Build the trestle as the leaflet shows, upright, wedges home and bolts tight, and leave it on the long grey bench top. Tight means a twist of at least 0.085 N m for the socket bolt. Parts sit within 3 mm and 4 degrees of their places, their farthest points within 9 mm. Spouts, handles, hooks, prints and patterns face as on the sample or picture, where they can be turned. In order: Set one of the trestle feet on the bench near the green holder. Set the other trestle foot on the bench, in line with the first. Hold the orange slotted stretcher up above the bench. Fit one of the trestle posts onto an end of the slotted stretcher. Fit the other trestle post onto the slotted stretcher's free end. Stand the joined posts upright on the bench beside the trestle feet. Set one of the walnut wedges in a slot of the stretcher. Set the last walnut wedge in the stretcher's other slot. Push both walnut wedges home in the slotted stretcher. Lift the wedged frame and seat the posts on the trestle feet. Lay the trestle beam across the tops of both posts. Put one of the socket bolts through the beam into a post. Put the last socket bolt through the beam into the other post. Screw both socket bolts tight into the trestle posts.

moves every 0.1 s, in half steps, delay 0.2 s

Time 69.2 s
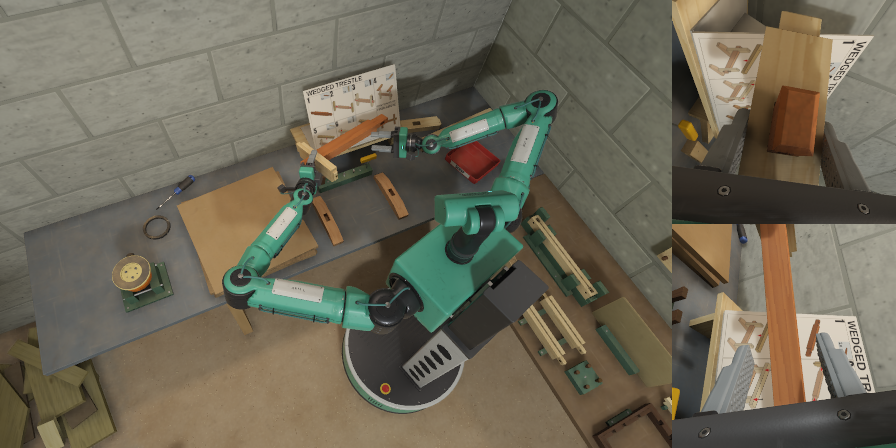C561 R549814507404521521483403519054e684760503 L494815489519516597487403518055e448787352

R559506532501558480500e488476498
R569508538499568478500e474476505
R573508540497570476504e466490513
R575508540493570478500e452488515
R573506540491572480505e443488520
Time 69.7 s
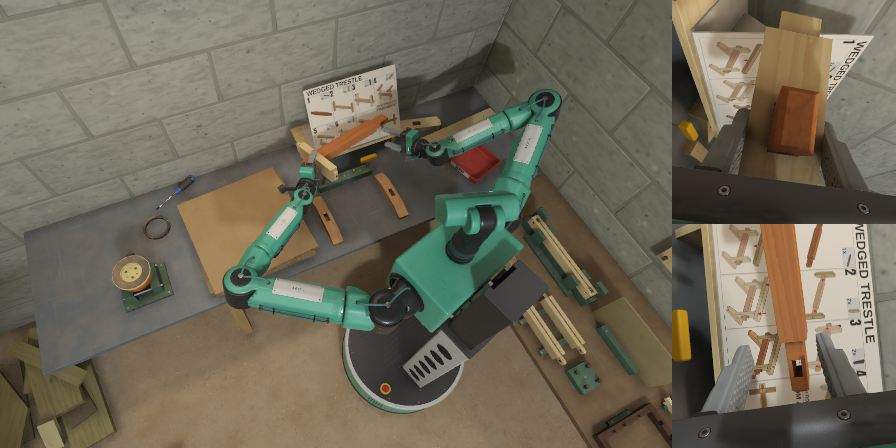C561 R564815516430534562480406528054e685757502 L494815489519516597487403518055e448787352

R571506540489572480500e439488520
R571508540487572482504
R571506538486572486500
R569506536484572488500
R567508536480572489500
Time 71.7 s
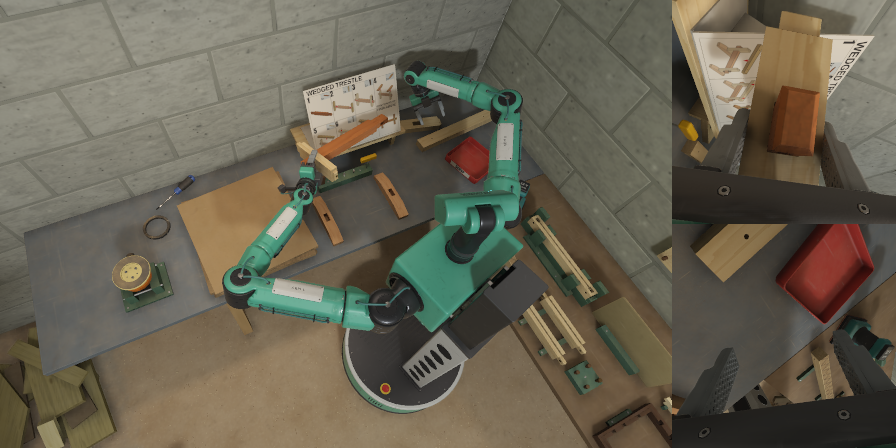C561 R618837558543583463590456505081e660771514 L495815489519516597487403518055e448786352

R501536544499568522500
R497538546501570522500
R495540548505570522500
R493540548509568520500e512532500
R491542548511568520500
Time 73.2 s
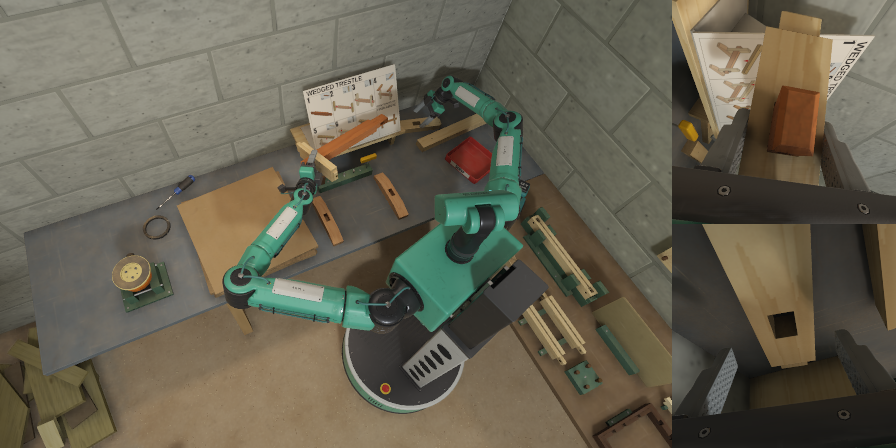C561 R613874589452587490519499402084e672794512 L495815489519516597487403518055e448787352

hold
hold
hold
R498494496
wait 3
R498508496500500500496
R498522496500500500489
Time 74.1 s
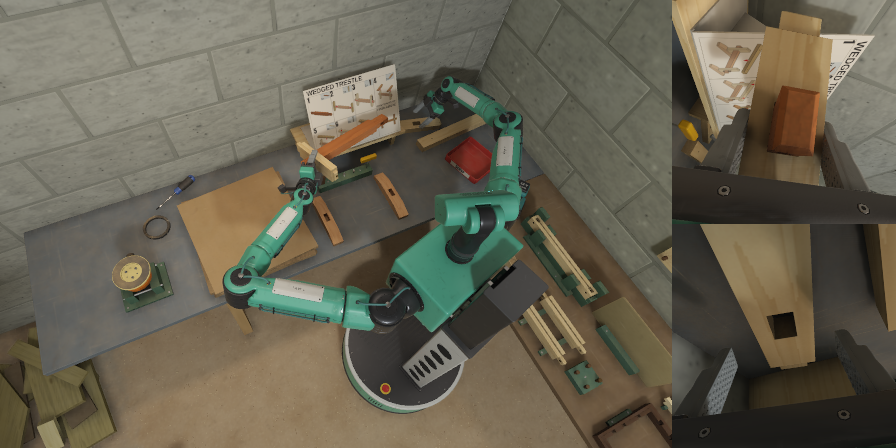C561 R613873589452587490519499402084e673794512 L495815489519516597487403518055e448786352

R496538496
R494546496
R494538494
R498520496
R500504496
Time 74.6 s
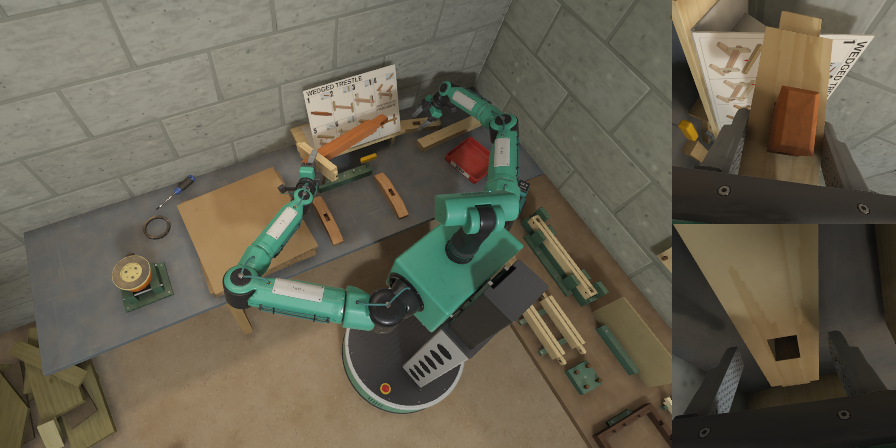C561 R612882589452587489520499402073e669800513 L495815489519516597487403518055e448786352

hold
hold
R500496498502500500460
R500496498502500500460
R500496496500500500460
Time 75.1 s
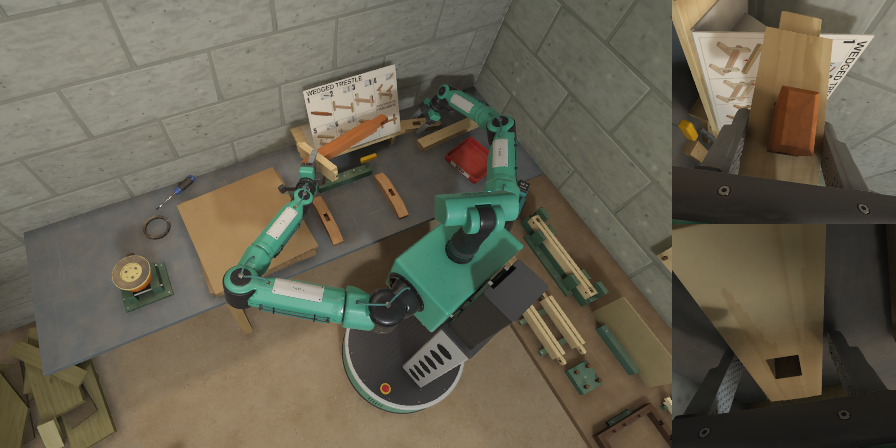C561 R612884588452587490519499402073e669800513 L495815489519516597487403518055e448786352

R500496496500500500490
R500496496500500500490
R500496496500500500490
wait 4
R500490498 L492498494
R500480496 L478502487504504498500
R502454496e506474500 L453510477504510496500
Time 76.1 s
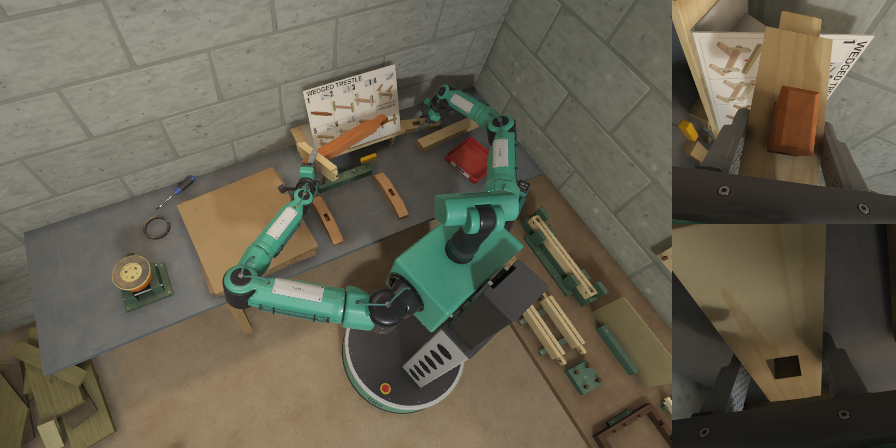C561 R612884588452587490519499402056e669800513 L494815489519516597487403518055e448787352

R504426494e516460498 L429518468504516496500
R508396494e526452493 L407524459504522496500
R512382490e532448491 L397530455504524494500
R514374486 L393532453502524494500
R515374480 L397532453502524494500
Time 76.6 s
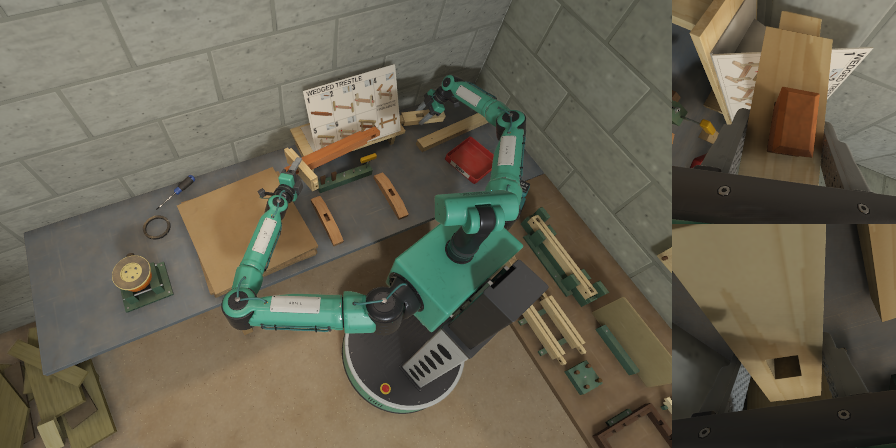C561 R614864588452587490519500402056e677789511 L475821480537514592489403520055e448804338

R511374474 L405524457504522494500
R505376464e537458479 L417522463504518494500
R498382450e539464477 L443514476502512496500
R490390438e539474477 L470504487502506496500
R480408427496504500500e535478477 L492496496
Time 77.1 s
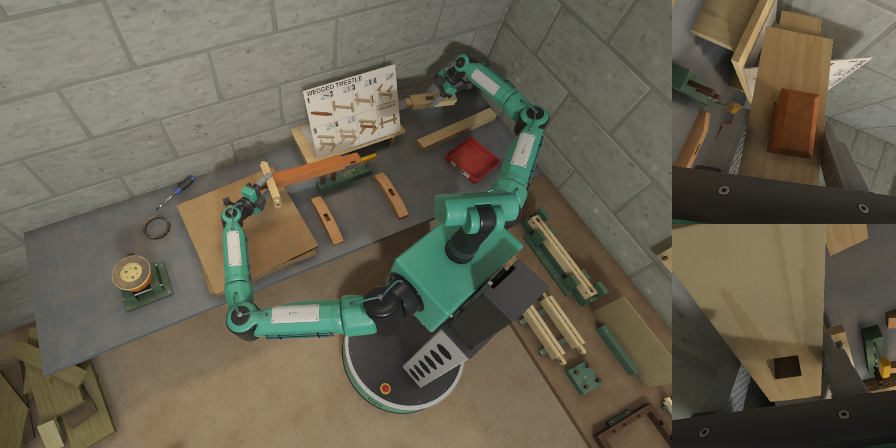C561 R615835582452587491519500402056e687780506 L452829470554513583490403521055e450812335

R471426417490510498500 L500494498502500498500
R463450413480520495500
R459470413470530493500 L502494498
R457488417464536493500
R456498419460540493500
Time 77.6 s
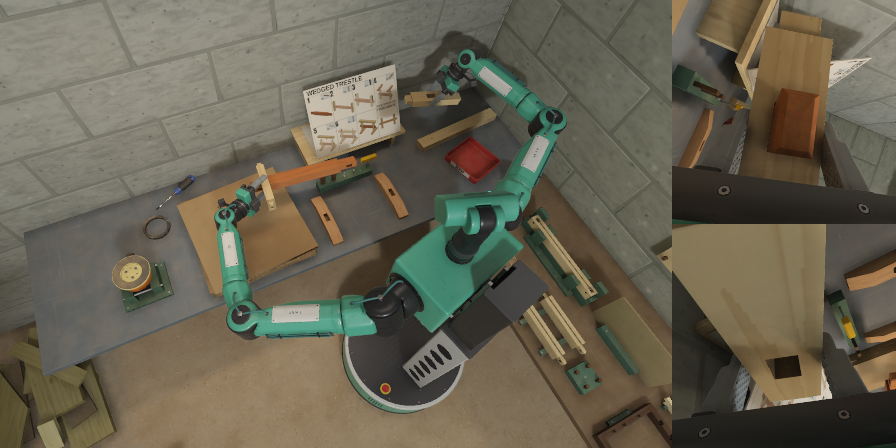C561 R608816563453587488507490401056e697775500 L450830469555512583490403521055e450812336

R454506419458542497500e500498500
R452514420458542499500e500500500
R450518424458542503500e504506498
R448524426458542507500e508512496
R448526430460542509500e508512496
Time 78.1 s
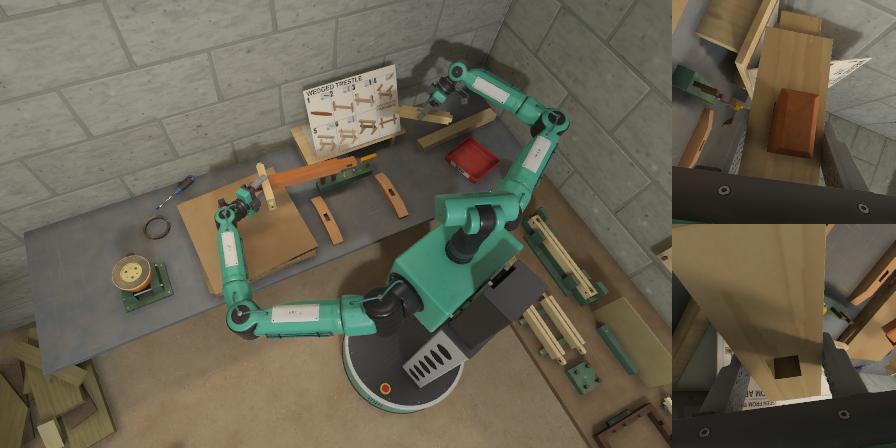C561 R595818540448582475467454417056e699776499 L450830469555512583490403521055e450812336

R448528432460542513500
R448530434462542515500
R448534436463544519500
R446534440465544521500
R446534442465544525500
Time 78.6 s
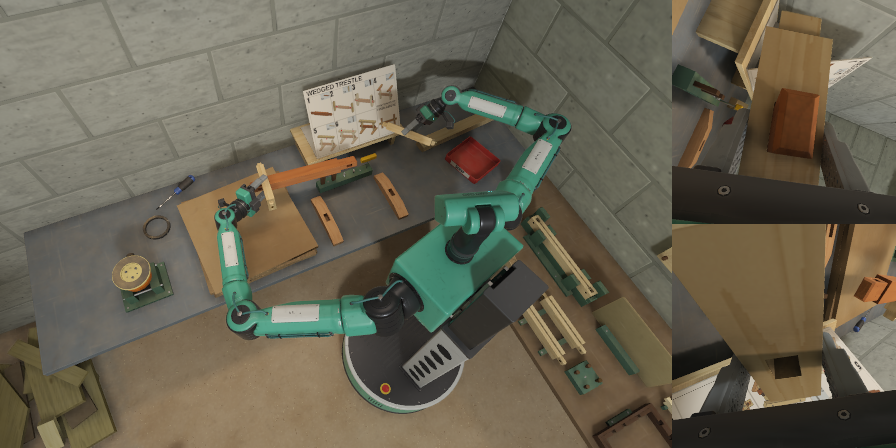C561 R581826523429565473449426455056e703781496 L450830469555512583490403521055e450812336

R446536446467542527500
R448538450471542527500
R457530459479534523500
R467522469485528520500
R471520475487524518500
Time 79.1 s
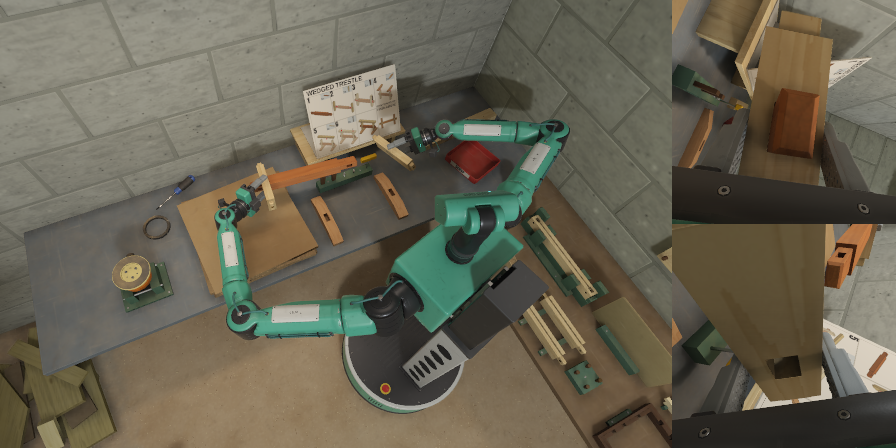C561 R568834510411543487457410493056e705785496 L450830469555512583490403521055e450812336

R473520475487522518500
R475518477490520516500
R477514479492518514500
R477512481494516514500
R477512481494516514500e480550507
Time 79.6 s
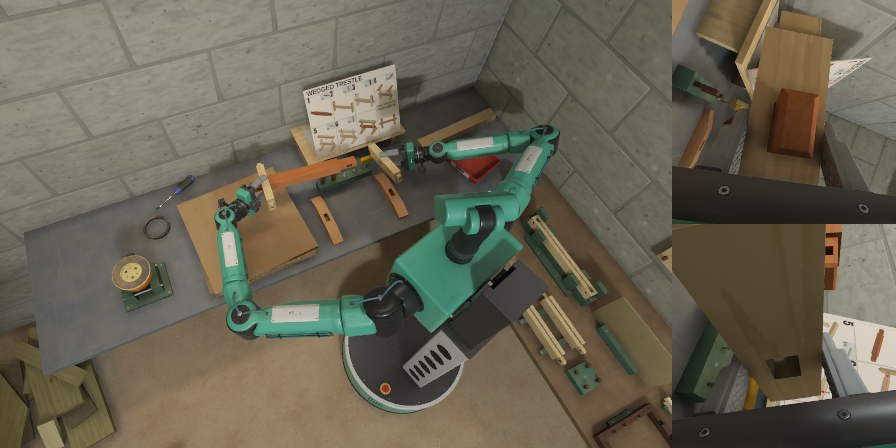C561 R559840503404527503473404512056e701797498 L450830469555512583490403521055e450812336

R473512479494516514500e468538515
R453516469494518516500
R437520464493520518500
R437514466496514512500
R451506476498506506500
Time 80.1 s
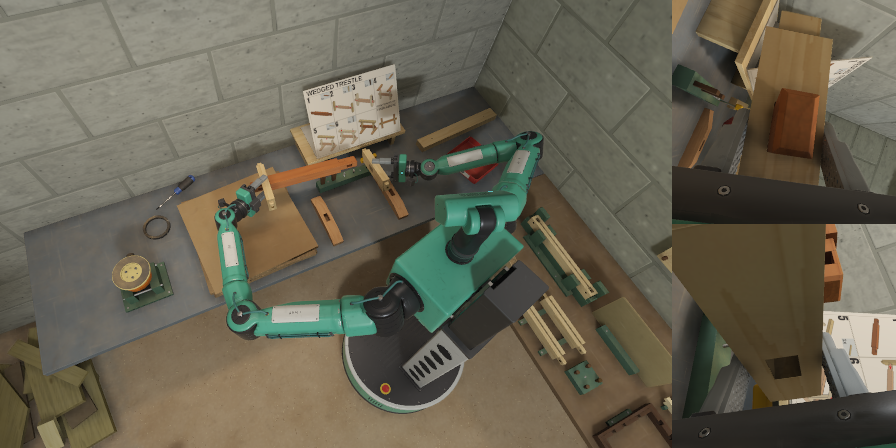C561 R548845497403514518489403521056e690810502 L450830469555512583490403521055e450812336

R470500485
R486498492
hold
R500498500
hold
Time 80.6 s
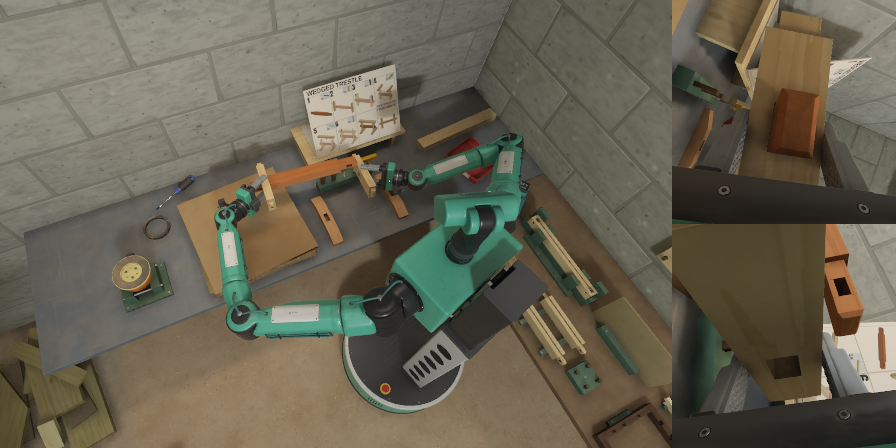C561 R541846493403512520492403522056e681815505 L450830469555512583490403521055e450812336

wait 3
R504498498
hold
hold
R502496500
R500488504
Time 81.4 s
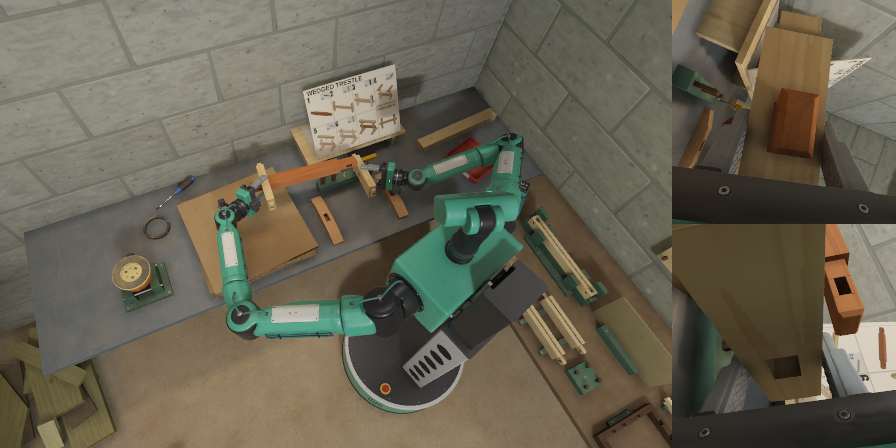C561 R541846494403512520492403522056e681815505 L450830469555512583490403521055e450812336

R498476508
R496458516500498500500
R493444522500496502500
R493442522
R493452518
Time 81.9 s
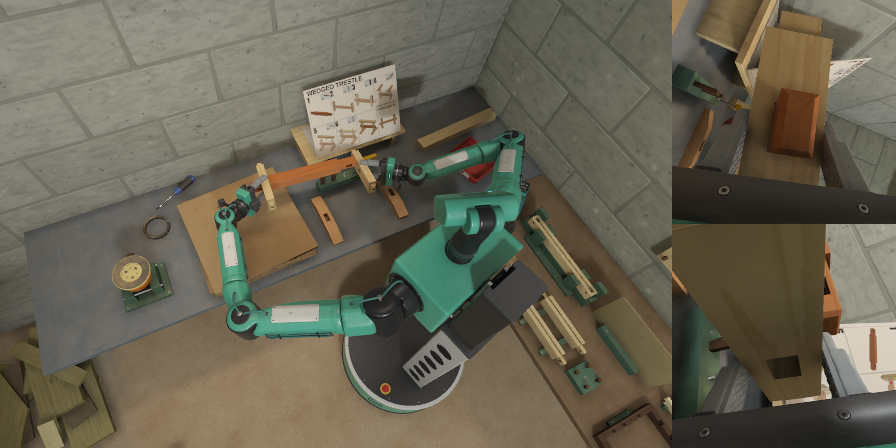C561 R539838497402512519492403522056e682810506 L450830469555512583490403521055e450812336

R490470508
R486486498
R480494491
R478496489
R482498491
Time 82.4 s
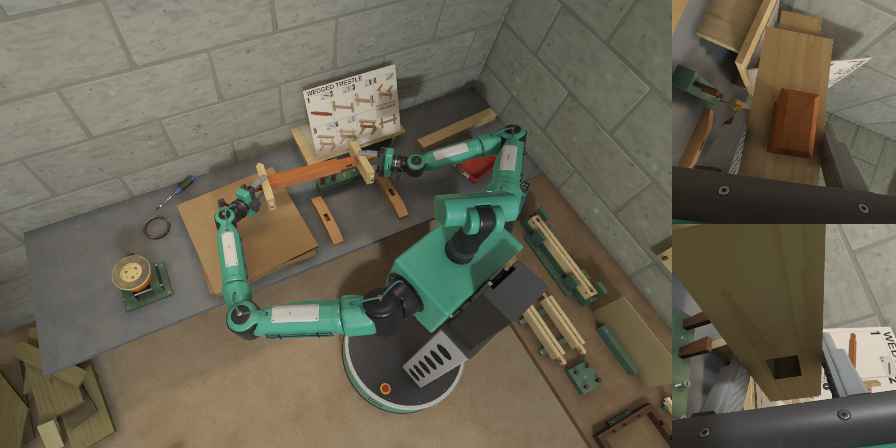C561 R536832499402512518493403522056e679807508 L450830469555512583490403521055e450812336

R488498492502498500500
hold
hold
R498498496
hold
hold
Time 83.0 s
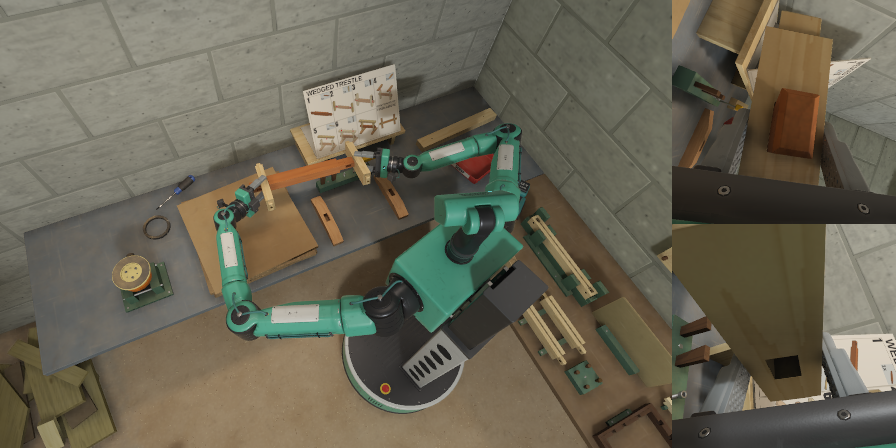C561 R533832498402512518492403521056e676807509 L449830469555512583490403521055e450812336

R494498496 L512496502
R488498494 L518496505
R482498489 L526496507
R476498487 L532496509
R472496487 L534496511
R472496487 L534496511
R476496487 L532496509
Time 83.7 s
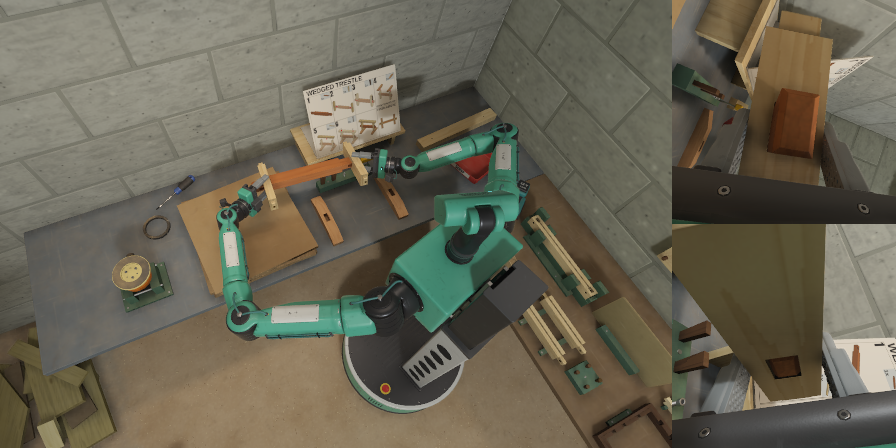C561 R530832497402512518492403521056e672807510 L452830470555512583490403521055e450812336

R480496487 L528496507
R486496490 L522496507
R490498494 L518496505
R492498496
hold
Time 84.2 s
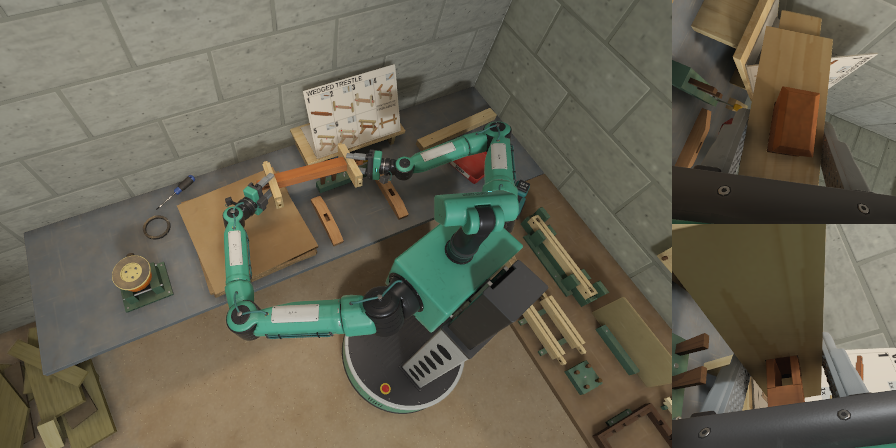C561 R526832496402512518492403521056e667808512 L456830472554512584490403521055e450813336

hold
R496498498 L510496502500502496500
R502498498 L504496500500500498500
L502494498
L502496498
R502498500500500500500
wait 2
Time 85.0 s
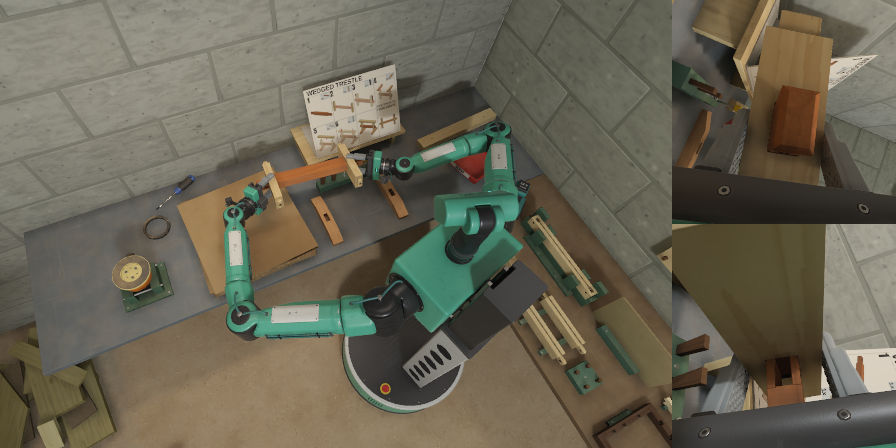C561 R526832496402512518492403521056e667808512 L456830472553513584490403521055e450813336

hold
R502494498 L502492498
R502486498e496486502 L502482498e500488506
R502472498e496472502 L502468498e500474506
R502456498e496462502 L502454498e500464506
R502450498e496456502 L502448498e500464506
R502452498e496458502 L502452498e502464506
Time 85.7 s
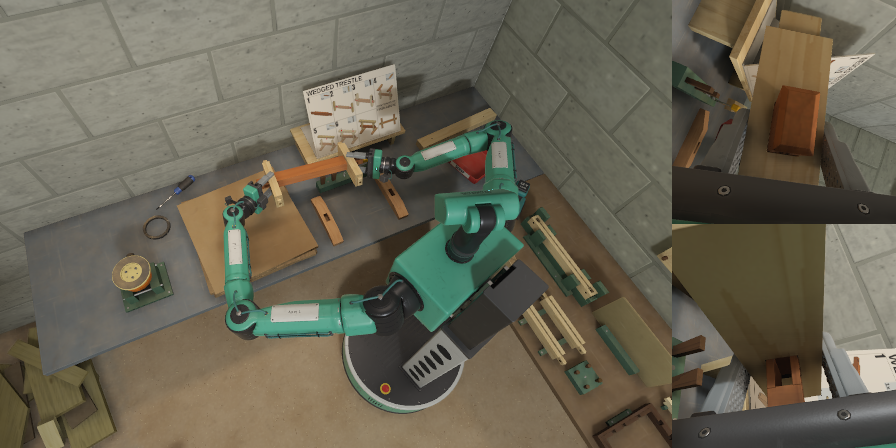C561 R526829496402511518493403521056e667805512 L456827472553513584490403521055e450809336

R502456498e498458500 L502454498e502464506
R502456498e498458500 L502454498e502462506
R502452500e498456500 L502450498e502458506
R502450498e498454502 L502450498e500458506
R502456498e496458502 L502454498e500464506
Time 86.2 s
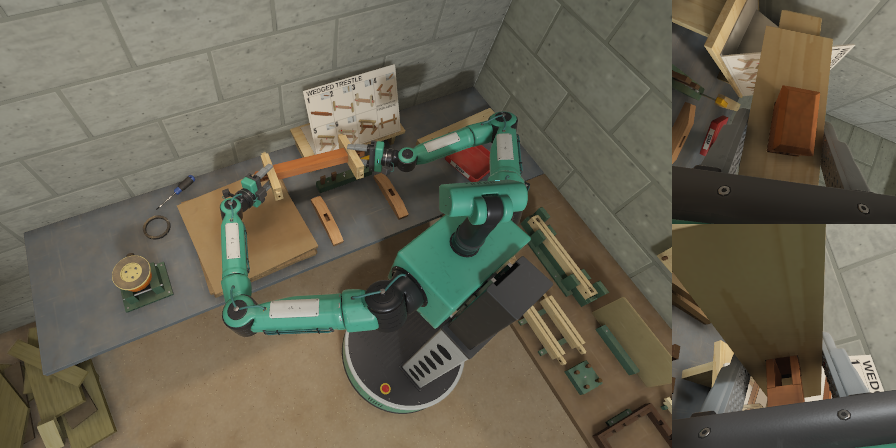C561 R526816496402512518492403521056e667791512 L456814472553513584490403521055e450796336

R502462498e496466500 L502460498e502470506
R502462498e498466500 L502460498e502466506
R504458498e498462500 L502456498e502464506
R504456498e498460500 L502454498e502462506
R502458498e496460500 L502456498e502462506
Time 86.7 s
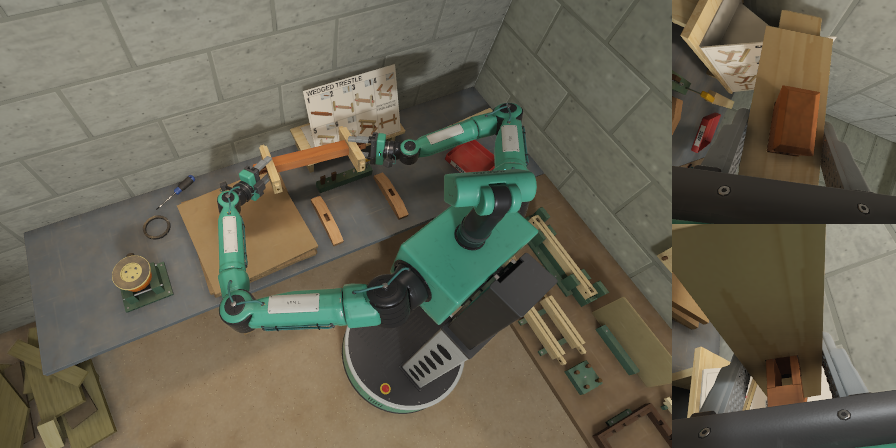C561 R526805496402512518492403521056e667780512 L456803472553513584490403521055e449785336

R502466498e496466500 L502466498e502466508
R502480498e496480500 L502480498e502482506
hold
R502498500
L502494498502500498500
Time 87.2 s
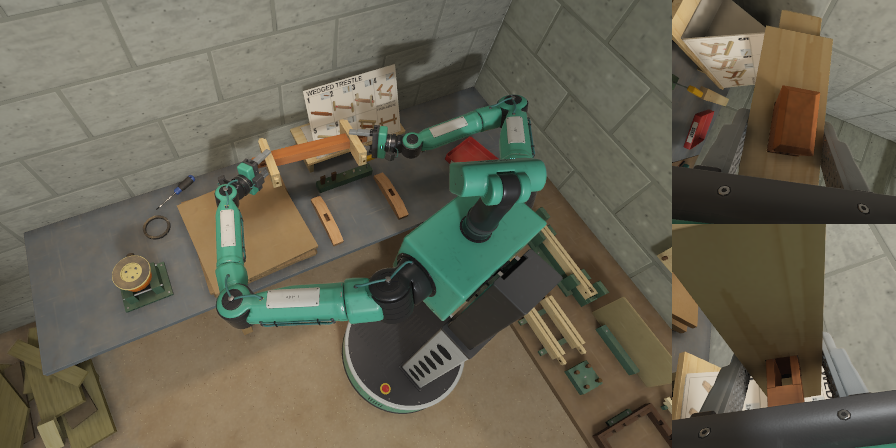C561 R526798496402512518492403521056e667773512 L456796472553513584490403521055e450778336

hold
hold
R510502498498500500500 L510498498500500498500
R518508499494500498500 L518504497496500496500
R536520499486500496500e526486495 L536516495488500494500
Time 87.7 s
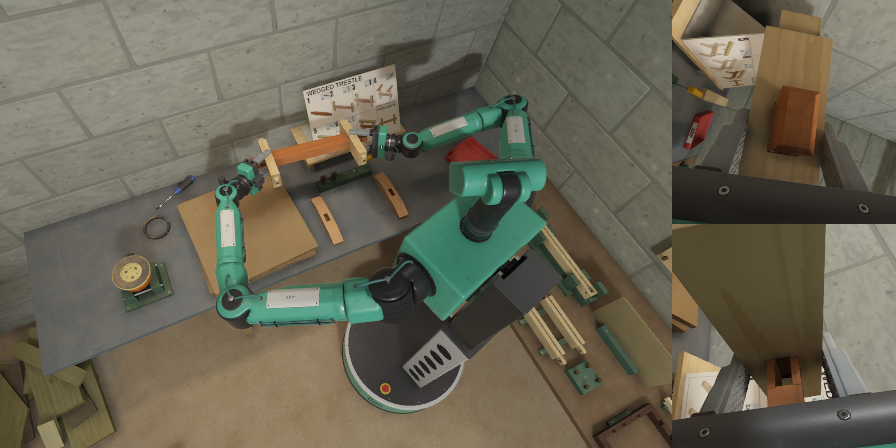C561 R526798496402512518492403521056e668774512 L456796472553513584490403521055e450778336

R552530500480500493500e542480491 L554526496480500489500
R564536500472498491500e552472488 L566534494474498487500
R568536500468498489500e550466486 L570534494470498487500
R568536500466498487500e548458485 L570534494468498485500
R568540500466498487500e547462483 L570538492466498485500
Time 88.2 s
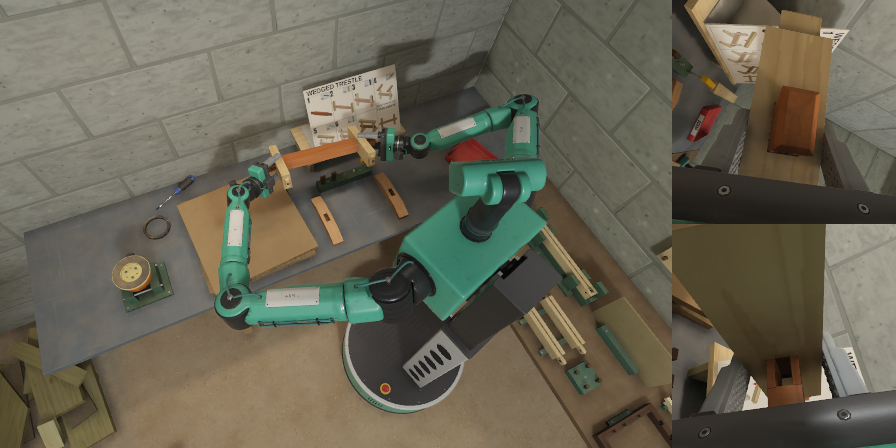C561 R537805496403520514486408538056e680768509 L468803471553523582483408537055e449773335

R566542500466498487500e547470481 L570538492466498485500
R566542500466498487500e543476479 L568538492466498485500
R564542498466498487500e539482479 L566540492466498485500
R562544498466498487500e539494477 L566544492469498483500
R560546498466498487500 L564546490469498483500
